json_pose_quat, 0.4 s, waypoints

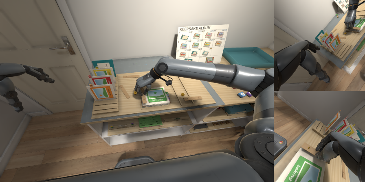R 487 -97 78, -2 2 -100, 2 100 2, 7, tips 16 34 124, 24 56 125, 6 59 125, -13 42 57. L 372 294 307, 0 1 -100, -94 34 0, 96, tips 17 13 122, 29 -106 123, 6 -107 125, -18 -107 121. Base. Head -8 52. Camera 125 -10 573, 61 -9 -79, -14 -99 0
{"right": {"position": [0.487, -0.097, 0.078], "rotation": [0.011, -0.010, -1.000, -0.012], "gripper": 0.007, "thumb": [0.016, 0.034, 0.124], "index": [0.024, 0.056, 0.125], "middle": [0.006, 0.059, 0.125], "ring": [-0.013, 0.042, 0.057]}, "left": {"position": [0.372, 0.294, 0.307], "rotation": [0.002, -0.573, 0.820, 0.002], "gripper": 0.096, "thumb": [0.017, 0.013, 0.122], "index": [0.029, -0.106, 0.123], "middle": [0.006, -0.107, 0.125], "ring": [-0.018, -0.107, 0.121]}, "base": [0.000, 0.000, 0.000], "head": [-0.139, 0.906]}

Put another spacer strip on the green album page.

{"right": {"position": [0.487, -0.097, 0.074], "gripper": 0.000, "thumb": [0.018, 0.046, 0.120], "index": [0.024, 0.051, 0.123], "middle": [0.006, 0.055, 0.122], "ring": [-0.013, 0.041, 0.057]}, "left": {"position": [0.372, 0.294, 0.308]}}
